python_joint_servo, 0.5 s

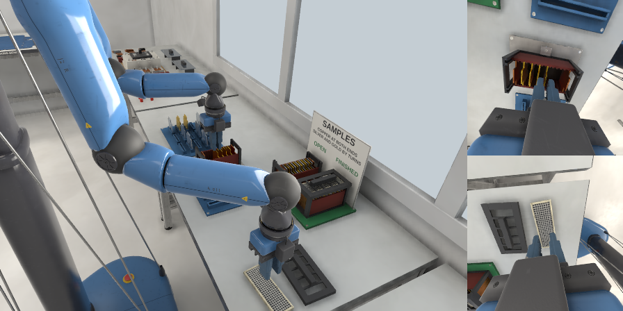R joints 36 6 82 0 -88 47, 396 -447 881, 0 0 -100, -99 -12 0, 20. L joints -21 10 81 0 -91 -68, 468 64 903, 0 0 -100, -100 -1 0, 9. Torso joints 845. Base. Camera 122 -825 1478, 36 76 -54, 91 -41 2
right.servo_j([0.632, 0.105, 1.433, 0.001, -1.537, 0.823])
right.gripper.move(0.020)
left.servo_j([-0.372, 0.169, 1.421, -0.002, -1.587, -1.189])
left.gripper.move(0.009)
torso.move(0.845)
base.move(0.000, 0.000, 0.000)

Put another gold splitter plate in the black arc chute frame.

right.servo_j([0.632, 0.106, 1.431, 0.001, -1.536, 0.823])
left.servo_j([-0.138, 0.083, 1.564, -0.002, -1.645, -1.423])
left.gripper.move(0.010)
